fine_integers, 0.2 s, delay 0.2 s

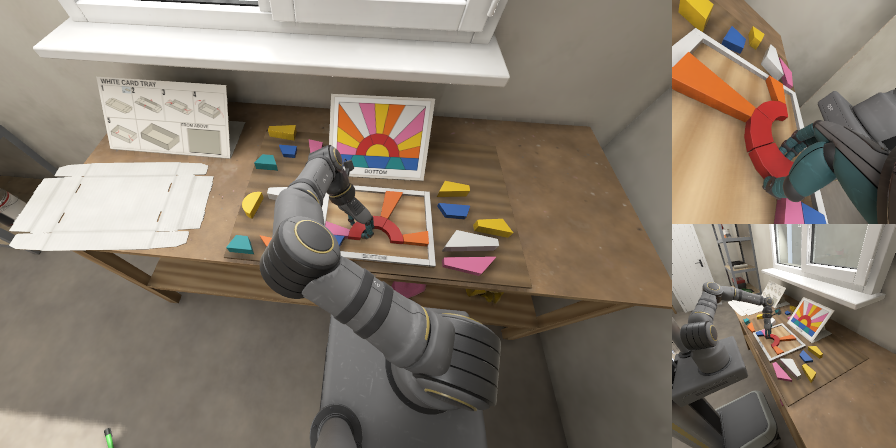R 390 141 36, 0 0 -100, -58 -81 0, 30, tips 13 18 104, 17 60 105, 4 62 105. Base. Camera 7 166 692, 51 5 -86, 10 -100 0
38960,14050,3571,-29874,9648,-4,2974,1291,1832,10401,1744,5978,10525,353,6155,10474,0,0,0

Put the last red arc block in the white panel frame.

38986,14050,3480,-29868,9642,-16,2908,1290,1732,10401,1744,5980,10525,353,6154,10471,2,2,-1
